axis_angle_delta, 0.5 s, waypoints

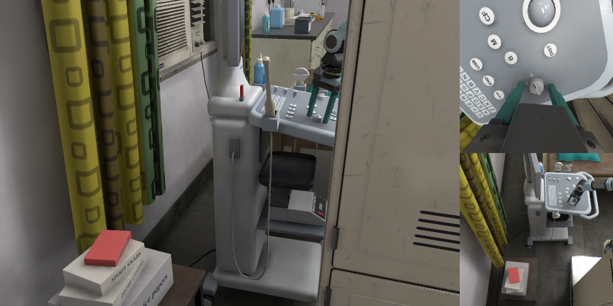R 466 -528 417, 18 1 -98, -87 47 -15, 52. Camera 364 722 851, 28 -86 -42, -95 -30 -1

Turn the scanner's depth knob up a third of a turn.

position: -1.0 0.0 5.2
